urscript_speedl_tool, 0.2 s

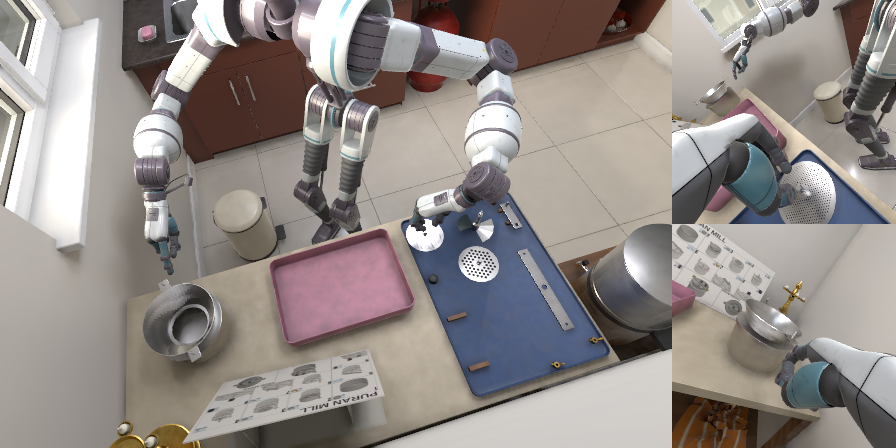R -604 1010 523, -1 97 -26, -5 -26 -97, 0, tips 45 96 117, 40 136 150, 8 50 80. L 194 1023 590, 0 100 0, 100 0 1, 16, tips 21 -40 153, 30 -76 155, 6 -76 155. Base. Camera 1113, -8 86 50, 100 9 0

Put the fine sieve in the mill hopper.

speedl(in_tool([0.000, 0.000, 0.000, 0.00, 0.00, 0.00]), a=5) # right
rq_move(255) # right
set_thumb([0.000, 0.000, 0.000]) # right
set_index([0.000, 0.000, 0.000]) # right
set_middle([0.000, 0.000, 0.000]) # right
speedl(in_tool([0.005, -0.004, 0.036, 0.00, 0.00, 0.00]), a=5) # left
rq_move(214) # left
set_thumb([0.000, 0.010, 0.000]) # left
set_index([0.000, -0.013, 0.000]) # left
set_middle([-0.003, -0.014, 0.002]) # left
set_base([0.000, 0.000, 0.00])
